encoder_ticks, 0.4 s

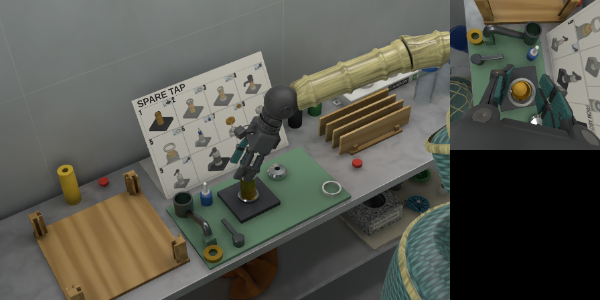R joints 115 17 73 104 109 50 7, 673 218 144, 12 43 -89, 97 -26 1, 52. Torso joints 511. Camera -526 697 1390, 69 -25 -67, -38 -92 -5
3361,2241,2884,3226,3285,2618,2125,52,511

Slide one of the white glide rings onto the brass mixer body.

3354,2239,2875,3230,3272,2607,2132,42,511
